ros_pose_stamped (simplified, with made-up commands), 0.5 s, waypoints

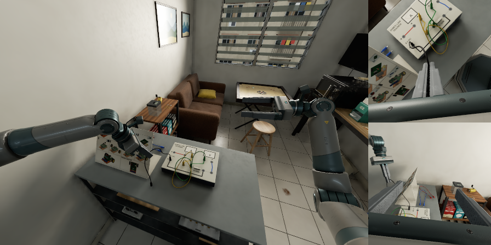R 647 -342 473, 46 88 -16, 89 -46 2, 128. L 578 113 275, 19 -38 -91, -89 -45 0, 3. Base. Camera 143 -10 768, 81 -8 -59, -10 -99 0
right_pose: {position: {x: 0.6466, y: -0.3423, z: 0.4729}, orientation: {x: -0.648, y: -0.401, z: -0.557, w: 0.331}}
right_gripper: {position: 0.1280}
left_pose: {position: {x: 0.5781, y: 0.1133, z: 0.2749}, orientation: {x: 0.831, y: -0.512, z: 0.184, w: 0.115}}
left_gripper: {position: 0.0029}
base: {forward: 0.0000, left: 0.0000, turn_left: 0.000}

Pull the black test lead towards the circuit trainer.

right_pose: {position: {x: 0.6469, y: -0.3426, z: 0.4727}, orientation: {x: -0.648, y: -0.402, z: -0.557, w: 0.331}}
left_pose: {position: {x: 0.5649, y: 0.0837, z: 0.2429}, orientation: {x: 0.845, y: -0.481, z: 0.201, w: 0.117}}
left_gripper: {position: 0.0000}
base: {forward: 0.0000, left: 0.0001, turn_left: 0.000}
